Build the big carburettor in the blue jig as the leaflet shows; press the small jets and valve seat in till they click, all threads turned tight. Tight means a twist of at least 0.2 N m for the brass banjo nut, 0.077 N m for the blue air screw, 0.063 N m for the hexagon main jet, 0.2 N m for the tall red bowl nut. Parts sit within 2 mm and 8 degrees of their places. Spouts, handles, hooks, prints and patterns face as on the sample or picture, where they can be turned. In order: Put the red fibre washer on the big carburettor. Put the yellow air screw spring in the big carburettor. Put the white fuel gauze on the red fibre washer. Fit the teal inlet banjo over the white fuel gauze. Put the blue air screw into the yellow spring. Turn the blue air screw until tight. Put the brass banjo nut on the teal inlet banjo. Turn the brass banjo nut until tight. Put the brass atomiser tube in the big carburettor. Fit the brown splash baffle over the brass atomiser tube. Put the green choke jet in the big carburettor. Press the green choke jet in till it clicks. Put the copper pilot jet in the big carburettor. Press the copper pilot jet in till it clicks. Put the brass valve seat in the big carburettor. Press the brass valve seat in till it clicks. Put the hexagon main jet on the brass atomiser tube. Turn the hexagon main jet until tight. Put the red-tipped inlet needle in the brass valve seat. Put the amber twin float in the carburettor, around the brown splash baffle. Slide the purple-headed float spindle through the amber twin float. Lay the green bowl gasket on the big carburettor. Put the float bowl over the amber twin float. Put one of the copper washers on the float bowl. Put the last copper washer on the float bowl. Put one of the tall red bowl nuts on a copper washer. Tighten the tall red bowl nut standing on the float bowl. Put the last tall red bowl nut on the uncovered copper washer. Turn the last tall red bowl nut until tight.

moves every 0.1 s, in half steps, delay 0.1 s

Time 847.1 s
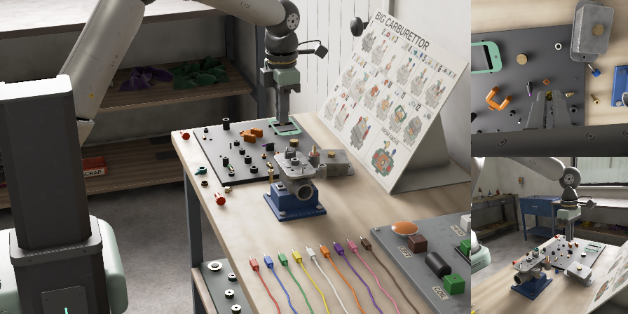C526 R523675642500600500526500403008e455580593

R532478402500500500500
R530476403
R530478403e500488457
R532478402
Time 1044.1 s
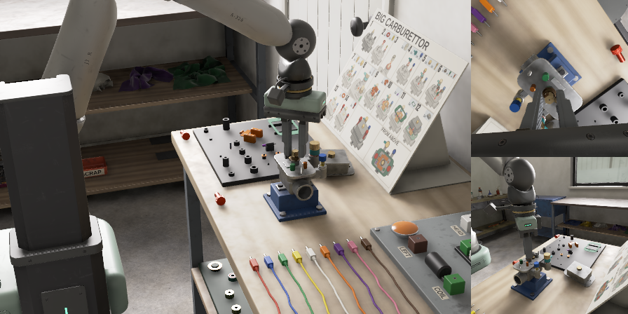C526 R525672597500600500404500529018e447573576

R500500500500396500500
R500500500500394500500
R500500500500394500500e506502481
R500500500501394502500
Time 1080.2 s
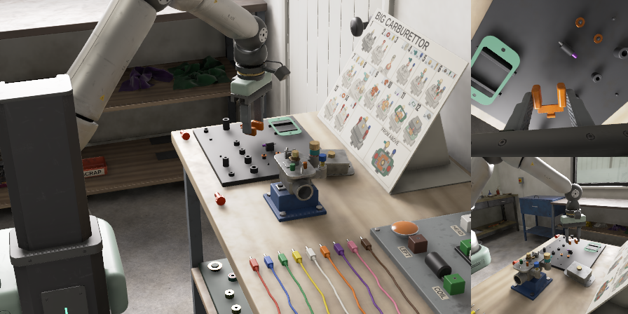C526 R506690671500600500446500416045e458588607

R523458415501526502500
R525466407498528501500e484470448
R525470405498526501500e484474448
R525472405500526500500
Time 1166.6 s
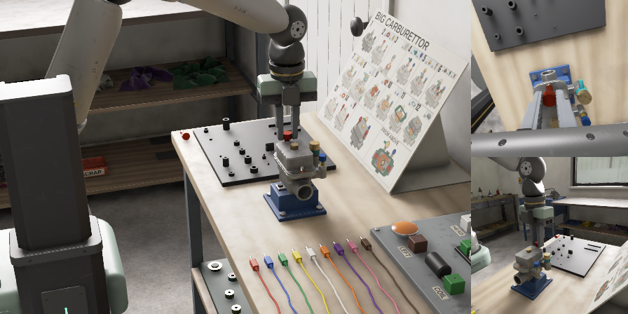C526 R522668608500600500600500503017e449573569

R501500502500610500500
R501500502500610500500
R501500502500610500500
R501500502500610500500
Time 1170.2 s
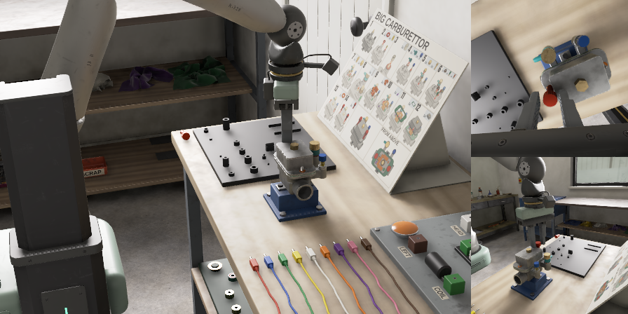C526 R522668609500600501503501400026e447573574

R500500500500390500500
R500500500499390498500
R500500500499390498500e507504483
R500500500500390500500
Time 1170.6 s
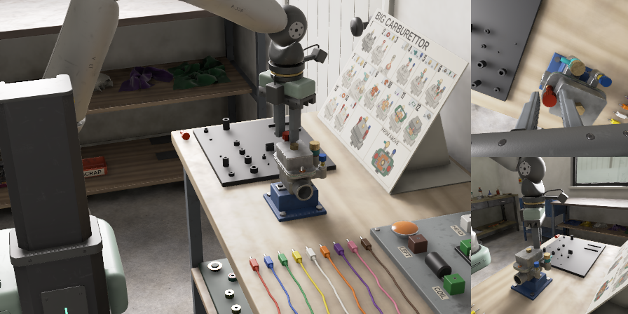C526 R522668608500600500577500436026e448573572

R502500499500390500500
R498500501500390500500
R498500501498390501500e510504481
R500500500500390500500
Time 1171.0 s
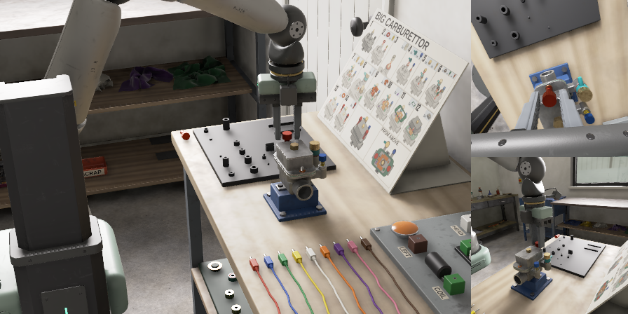C526 R522668608500600500599500514026e449574568

R502500499500392500500
R500500500500390500500
R501502502500390500500e512506476
R500500500500390500500
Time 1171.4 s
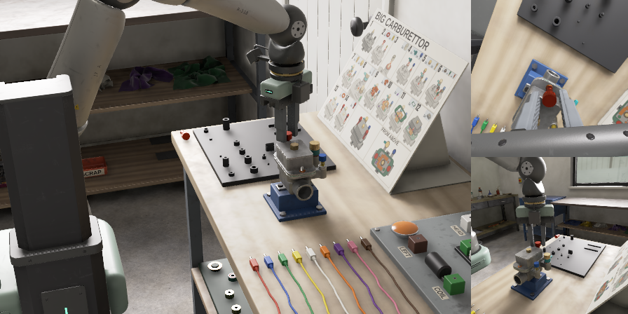C526 R522668608500600500556500583026e451575564

R500500500500390500500
R500500500500390500500
R500500500500398500500e515510469
R500500500500436500500
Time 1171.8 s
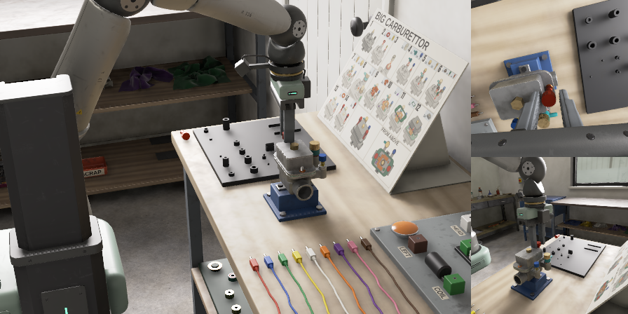C526 R522668608500600500476500597026e454576559

hold
hold
hold
R500500500500504500491
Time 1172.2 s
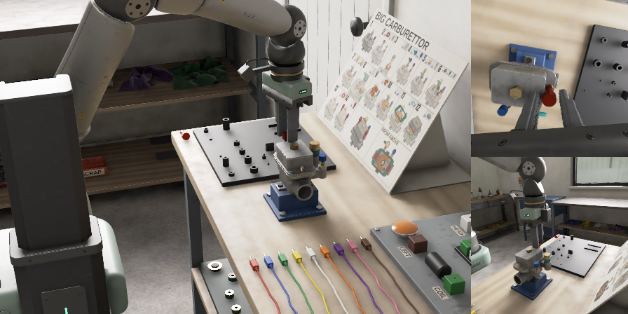C526 R522668608500600500450500587026e456577556

R500500500500516500500
R500500500500552500500
R500500500500590500491
R498500501500606500500
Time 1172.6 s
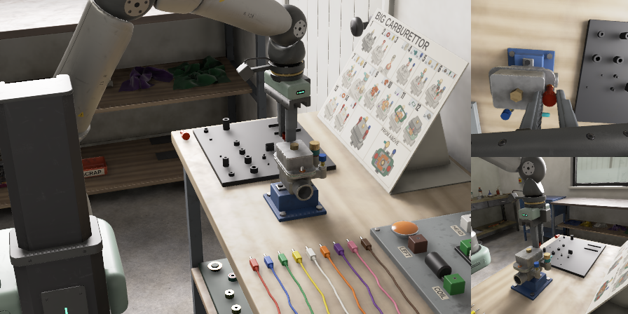C526 R522668608500600500467500594019e455577557

R498500501500610500500
R498500501500610500500
R498500501500610500500e491496516
R498500501500610500500
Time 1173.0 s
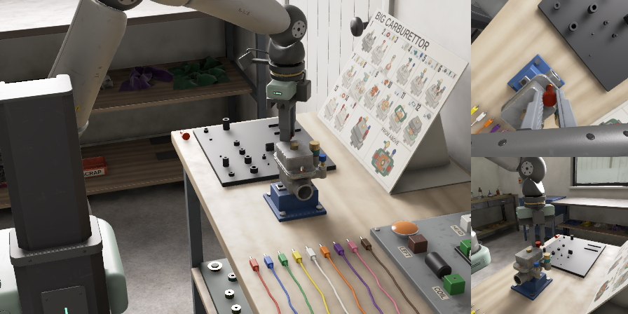C526 R522668608500600500547500588018e452574564

R498500501500610500500
R498500501500610500500
R499500503500610500500
R499500503500610500500
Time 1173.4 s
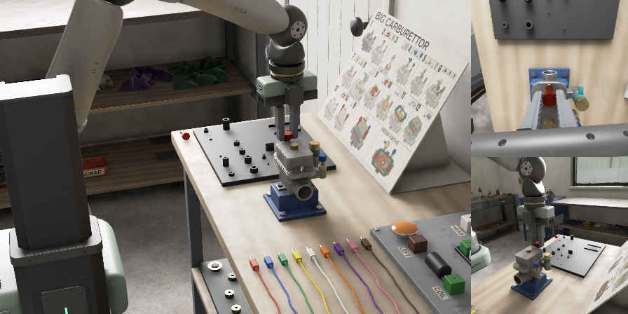C526 R522668608500600500597500524018e450574568

R501500502500610500500e494498510
R501500502500610500500
R501500502500610500500
R501500502500610500500
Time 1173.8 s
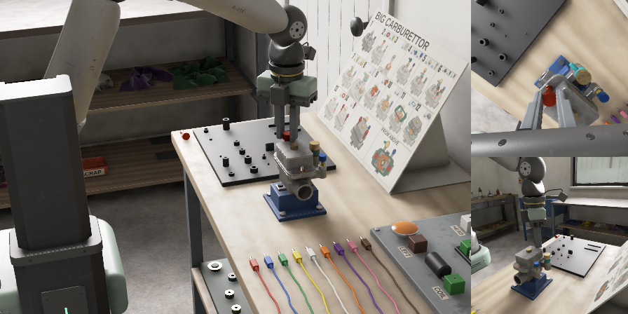C526 R522668608500600500583500444018e448573571

R501500502500610500500
R501500502500610500500
R501500502500610500500e498498508
R501500502500610500500
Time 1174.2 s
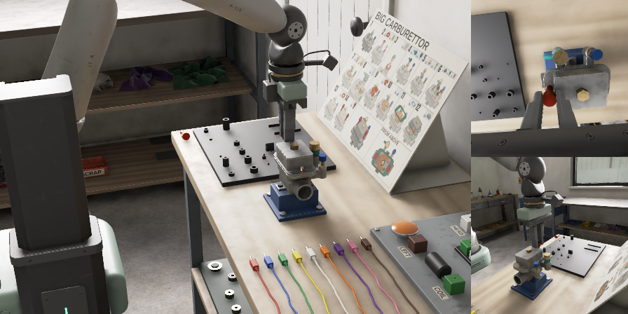C526 R522668608500600500514500401018e447573575

R500500500500610500500
R500500500500610500500
R500500500500610500500
R500500500500610500500e498500508
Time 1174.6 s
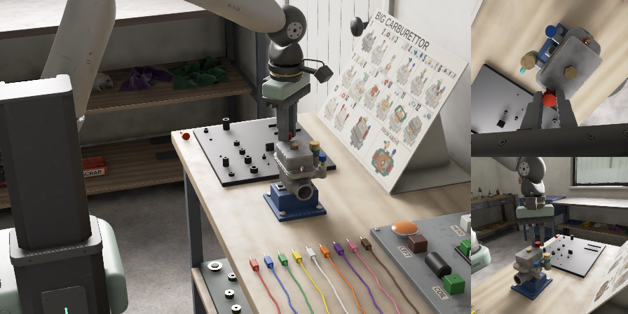C526 R522668608500600500436500423018e446572577

R500500500500610500500
R500500500500610500500
R500500500500610500500
R500500500500610500500
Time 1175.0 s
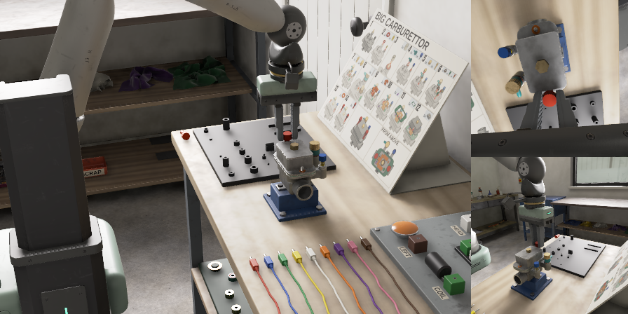C526 R522668608500600500400500496018e445572580

R500500500500602500500
R500500500500564500500e498502501
hold
hold
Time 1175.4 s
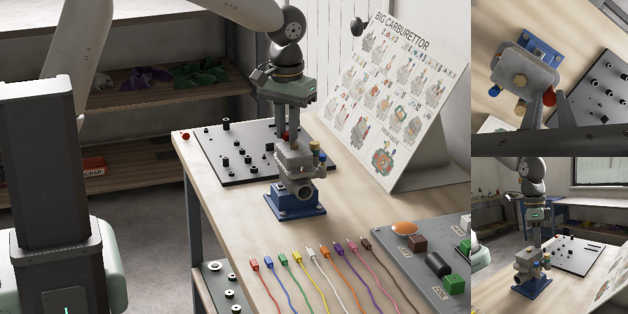C526 R522668608500600500420500560018e444572582

hold
R500500500500496500510
R500500500500484500509
R500500500500446500500
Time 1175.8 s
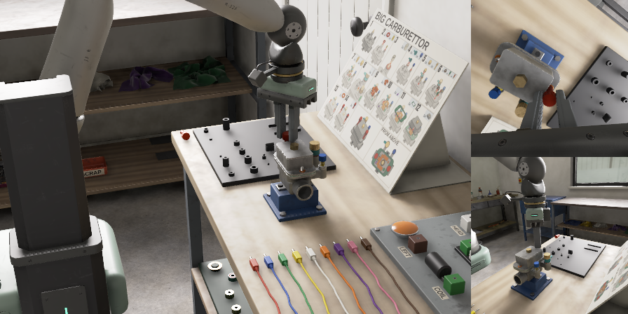C526 R522668608500600500420500560023e444573581

R500500500500410500500
R500500500500394500500
R500500500500390500500
R500500500500390500500e507498483
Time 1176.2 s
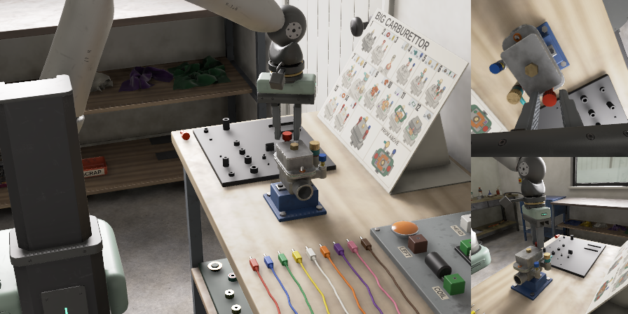C526 R522668608500600500400500507027e444573580

R500500500500390500500
R499500498500390500500
R498500501500390500500
R500500500500390500500
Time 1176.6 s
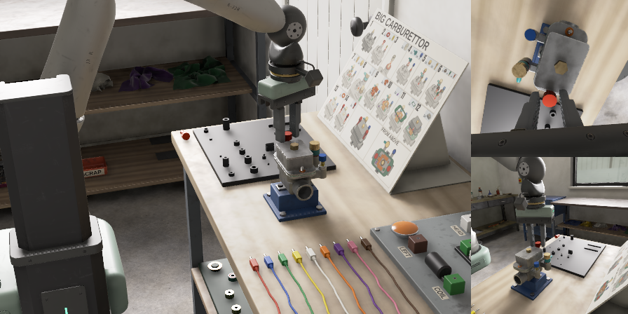C526 R522668608500600500428500430027e445572577

R502500499500390500500
R500500500500390500500e509504484
R500500500500390500500
R500500500500390500500
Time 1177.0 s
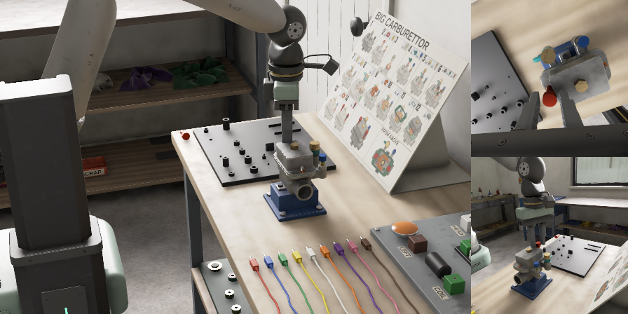C526 R522668608500600501503501400027e447573574

R499500503500390500500
R500500500499390498500
R502500499499390498500e509502482
R500500500500390500500
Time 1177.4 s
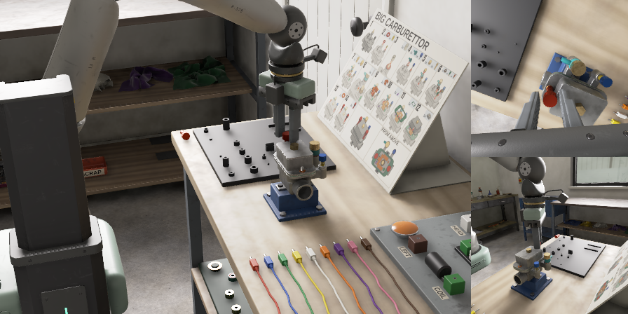C526 R522668608500600500577500436027e448573572

R500500500500390500500
R500500500500390500500
R500500500500390500500
R500502500500390500500e511506478
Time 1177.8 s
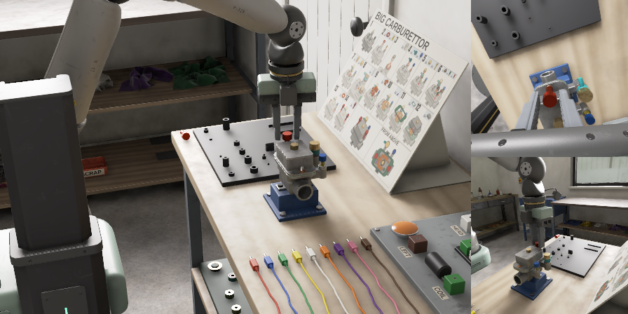C526 R522668608500600500599500514027e449573568

R499500498500390500500
R499500498500390500500
R499500503499390498500
R500500500499390498500e514508475
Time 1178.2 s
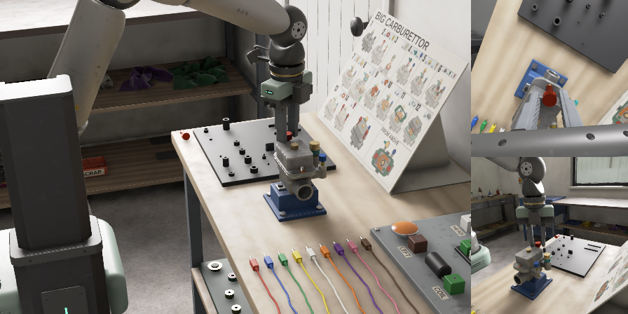C526 R522668608500600500556500583027e452575564

R502500499500390500500
R502500499500390500500
R499500503500398500500
R498500501500438500500
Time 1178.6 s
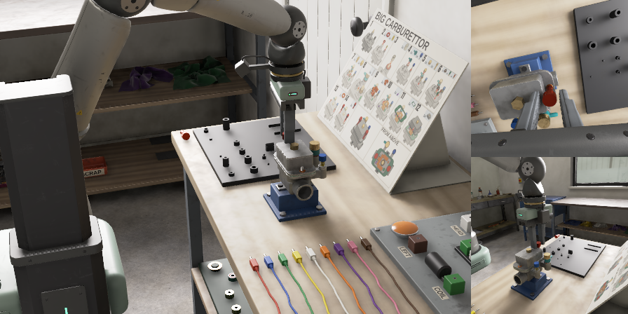C526 R522668608501600500476500597027e454576558

R502500499500478500500
R500500500
hold
R500500500500502500491
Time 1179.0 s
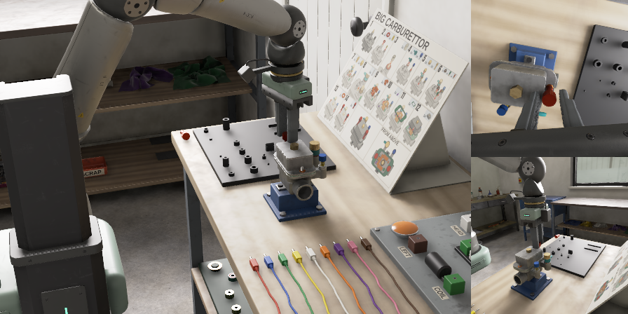C526 R522668608501600500449500586027e455577556

R500500500500508500500
R500500500500520500491
R498500501500554500500
R498500501500590500500
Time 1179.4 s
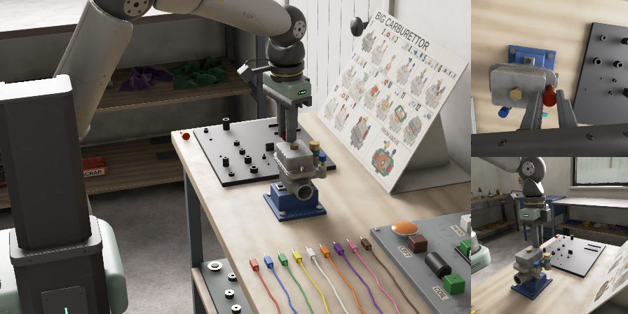C526 R522668608500600500456500590018e455577557

R498500501500606500492e489492522
R498500501500610500500
R498500501500610500500
R498500501500610500500
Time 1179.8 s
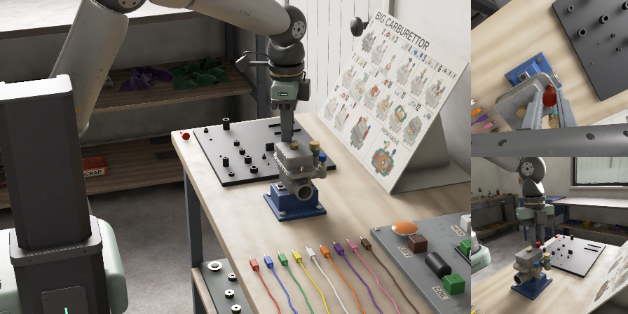C526 R522668608500600500528500596018e452575562

R498500501500610500500
R498500501500610500500
R498498501500610500500e493496513
R499496503502610499500
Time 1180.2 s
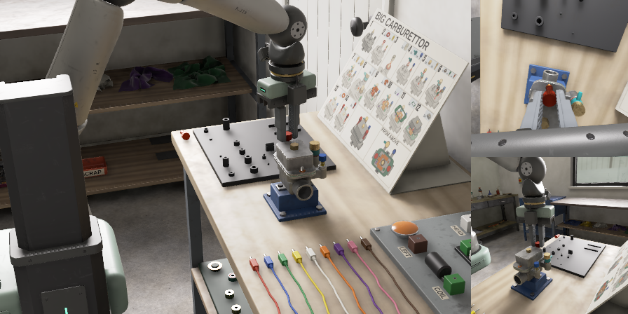C526 R522668608500600499590500543018e450574567

R499494503502612499500
R499494503500612500500
R501494502500612500500
R500494500500612500500
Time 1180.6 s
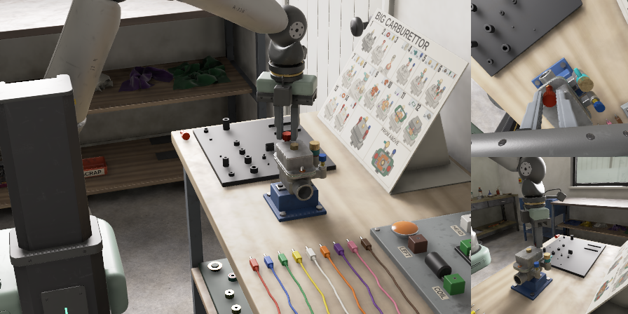C526 R522668608500600500593500462018e448573571

R499494498500612500500e493498508
R498494501500612500500
R498494501500612500500
R500494500502612499500
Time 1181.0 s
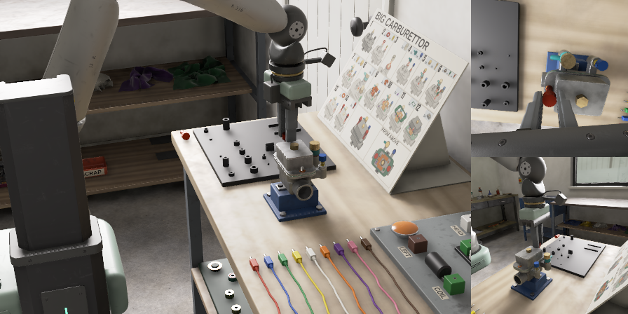C526 R522668608500600500534500406018e447573573

R500496500502612499500
R498496501500612500500e495500507
R500496500500612500500
R500498500500614500500
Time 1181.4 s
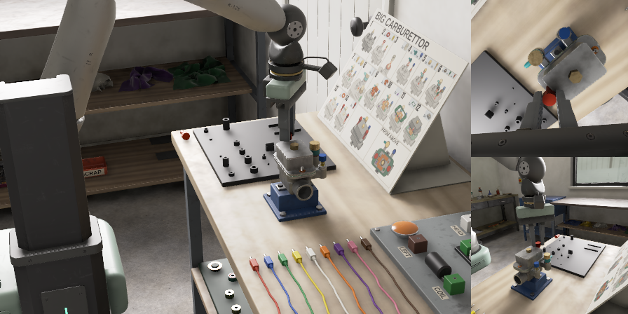C526 R522668608500600500454500411018e446572576

R500498500500612500500
R500498500500612500500
R500498500500614500500
R500500500500612500500e497498506
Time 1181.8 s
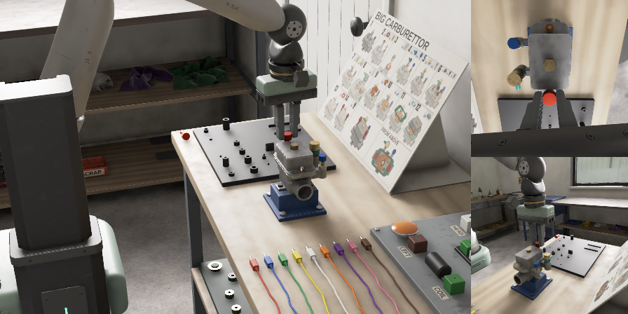C526 R522668608500600500403500476018e445572579

R500500500500612500500
R499500498500604500500
R500500500500564500500
R500500500500526500500
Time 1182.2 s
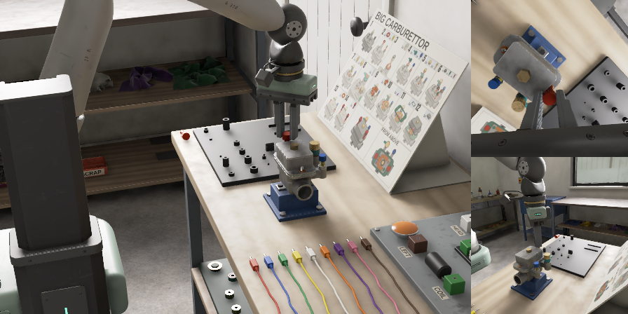C526 R522668608500600500415500553018e444572581

hold
hold
R500500500500502500510
R500500500500500500509
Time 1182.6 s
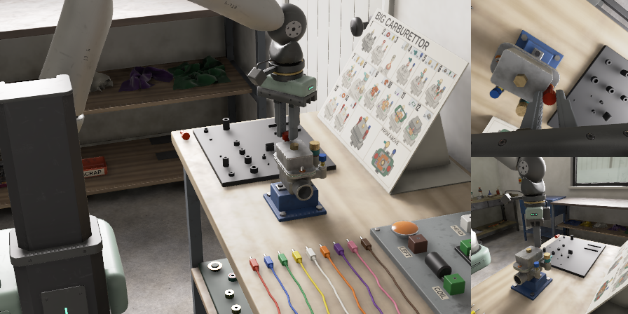C526 R522668608500600500422500562018e444572582

hold
hold
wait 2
R500486500
R496474502
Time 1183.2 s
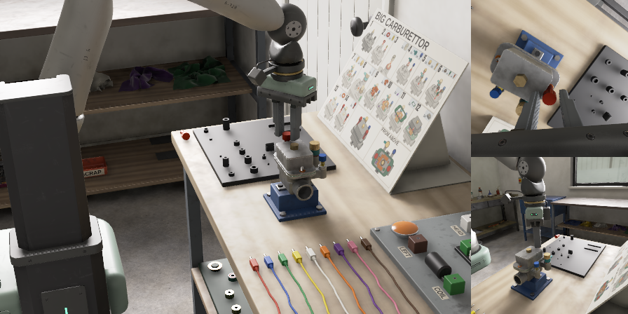C526 R522668608500600500422500562027e444572582

R487464514506492499500
R475464534512484498500
R456484557516476496500
R440510579520472496504
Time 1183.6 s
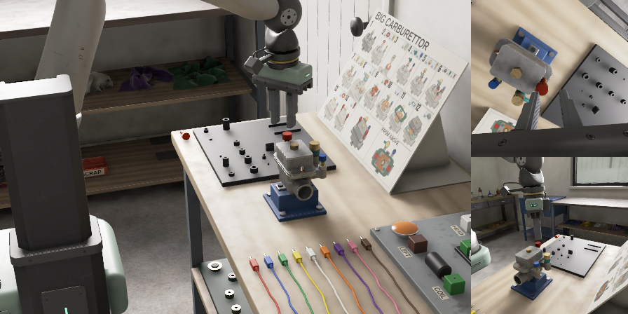C526 R519661612501600505418498557027e439570580

R432526586521470498500
R434534585521470498500
R434536585523468497500
R433536583523468497493
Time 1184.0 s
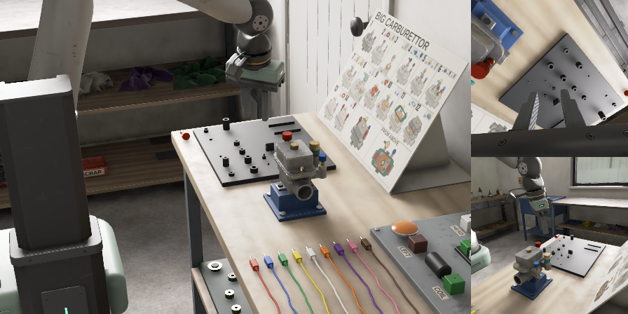C526 R505665630501598520407493537031e433569579

R432536586523470497500
R434536585523470497500e510504506
R434534585523470497500
R436534584523470497500
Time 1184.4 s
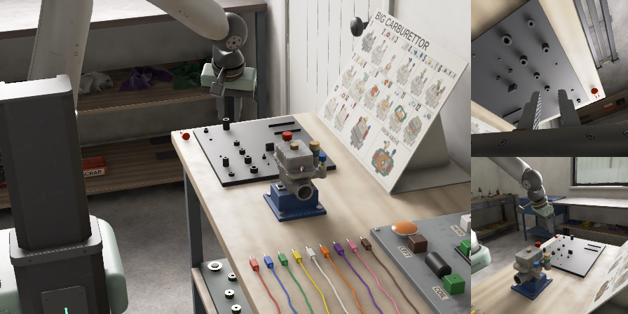C526 R491674649497593536401492513024e433569581

R432536586523470497500
R433536583523470497500
R437536581522470495500
R441536577520472496500e557526522
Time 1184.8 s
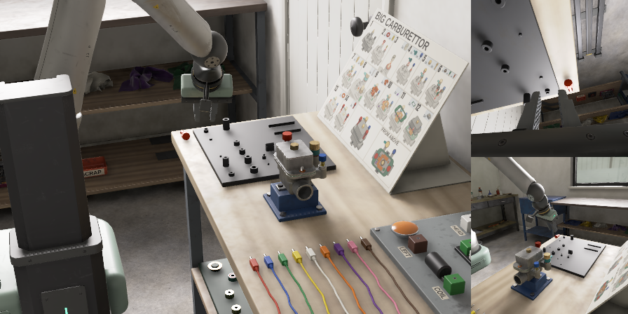C526 R476681667489586550401494488024e439571586

R453534561517476498500e559528518
R467530545515482499500
R482526525509490500500
R494522510504494500500
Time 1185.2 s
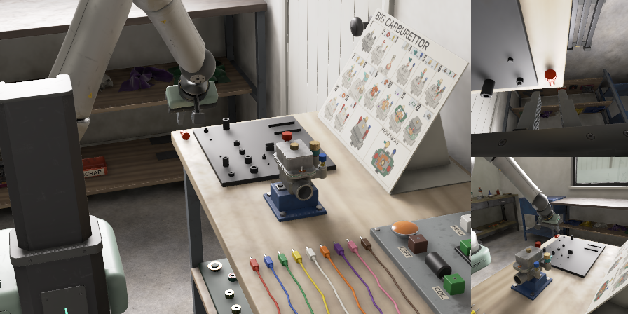C526 R465689681481579558405499470024e450577590

R497514504
hold
hold
hold
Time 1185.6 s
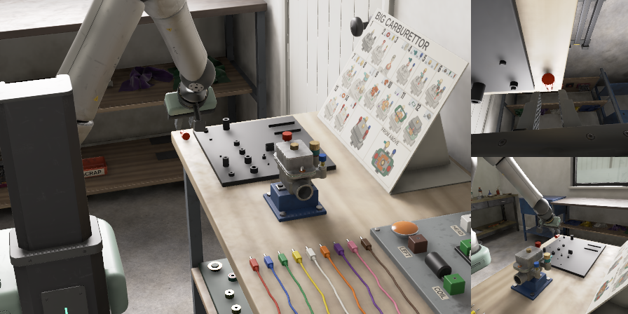C526 R464692682480578559405500467024e454579591

R500516500
R500532500
R500532500
R500520500
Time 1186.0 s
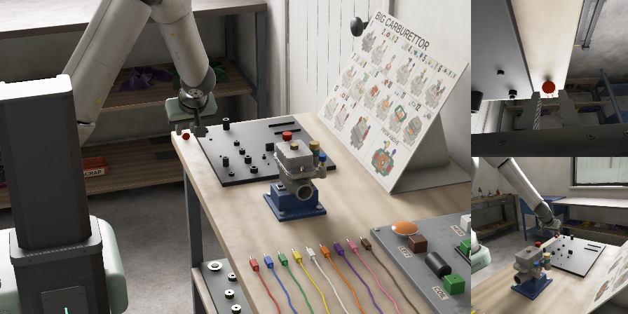C526 R464697682480578559405500468024e457581592

R499514498
R502510499
hold
hold
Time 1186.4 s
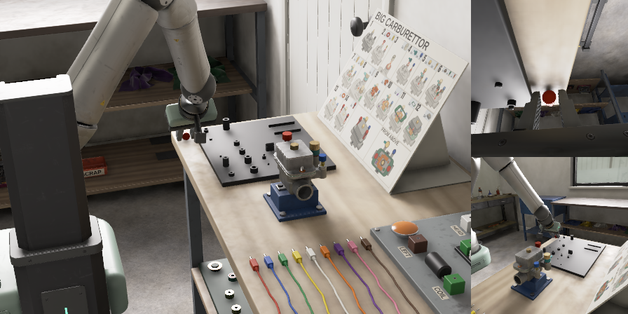C526 R464699682480578559405500467024e461584592

R500500500500500500496
hold
R500500500500500500496
R498500501500500500496
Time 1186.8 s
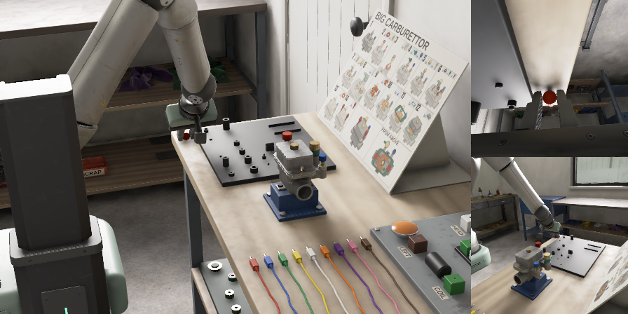C526 R465699682480578559405500467018e461584592

R498500501500500500496
hold
R500500500500500500496
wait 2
R502486499
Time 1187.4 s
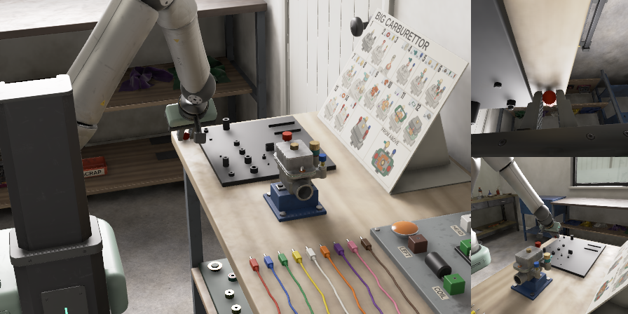C526 R464699682480578559405500467018e461584592

R503474496
R509466486498492492500
R519464472496482484500
R528464458495478478500
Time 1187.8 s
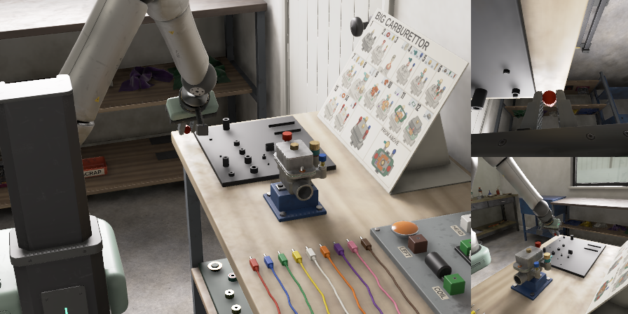C526 R466694680481579558407504463018e456580591

R535468450494476476500
R535472447493474474500
R537474446495474473500
R536474445493474474500
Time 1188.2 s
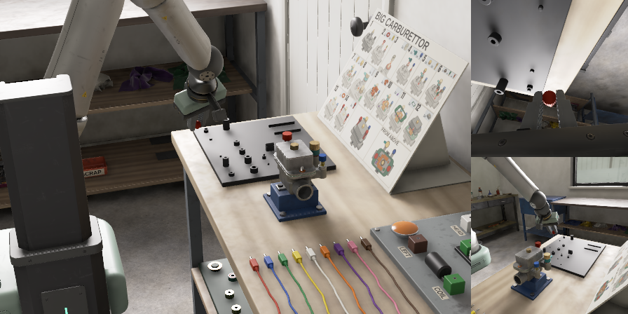C526 R473687669486585551418519446018e446574587

R536474445494474476500
R537474446494476476500
R537474446493476474500
R537474446493474474500
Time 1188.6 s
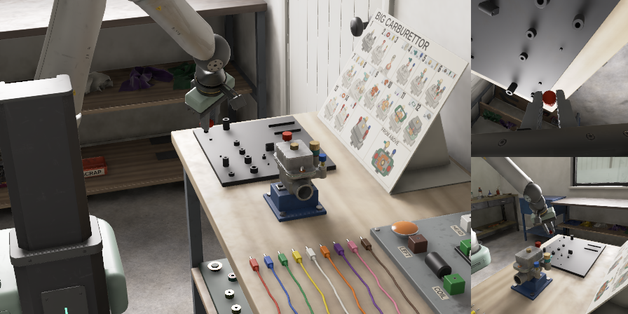C526 R481681657493589545434530431018e439570581

R536474445493474474500
R536474445494474476500
R536474445494474476500
R537474446495476473500
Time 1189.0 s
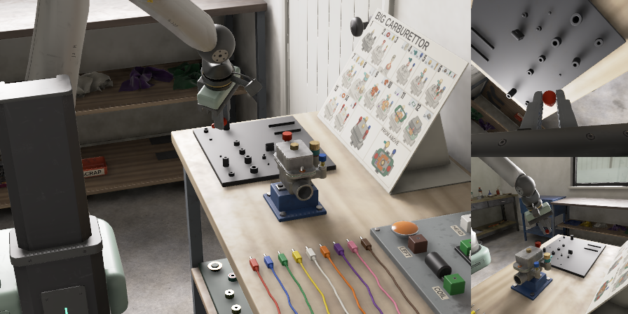C526 R489675645502591541456538418018e431568577

R537474446495476473500
R537472446493474474500
R537474446494474476500
R536474445494476476500
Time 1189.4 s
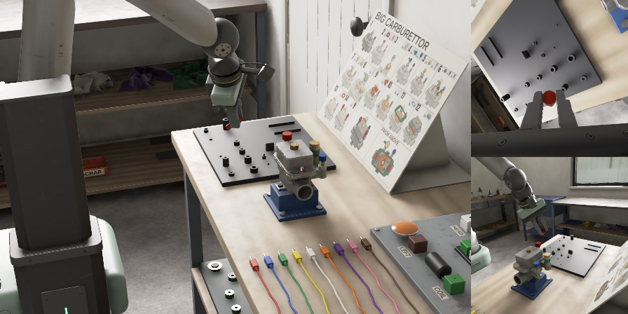C526 R498669633513592538481540410018e425566573

R536474445493476474500
R537474446493474474500
R537472446493474474500
R538474444495476473500
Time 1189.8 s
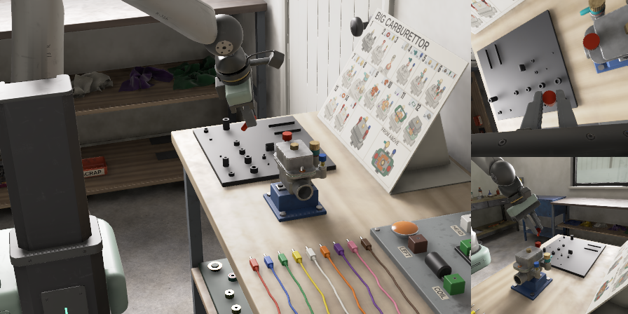C526 R506663621523590538506537407018e420565571

R537474446495476473500
R537474446494474476500
R537474446494474476500
R536472445493474474500
